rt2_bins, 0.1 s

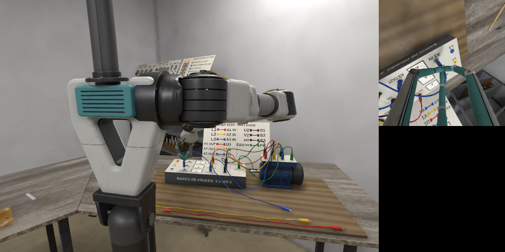R 604 18 1050, 38 30 -87, 68 55 49, 0, tips 0 -2 200, 4 5 200, -4 4 201. Base. Camera -462 -307 1461, 94 26 -21, 26 -97 -3

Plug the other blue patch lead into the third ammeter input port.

0 129 128 126 128 128 128 165 128 128 128 128 128 128 128 128 128 128 128 128
